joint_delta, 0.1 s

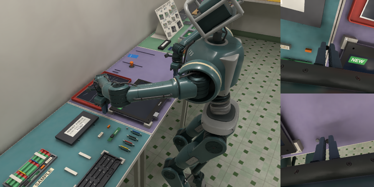R joints 82 82 -112 136 -115 70 -117, 273 -306 62, 1 -1 -100, -8 -100 1, 9. L joints 85 33 -106 78 89 -71 42, 532 192 62, 1 0 -100, -8 -100 0, 9. Torso joints 404. Base. Camera -59 1031 937, 33 -73 -60, -92 -40 -1

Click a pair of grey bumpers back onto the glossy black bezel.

R532420516445555517512491 L508446498491507492542491
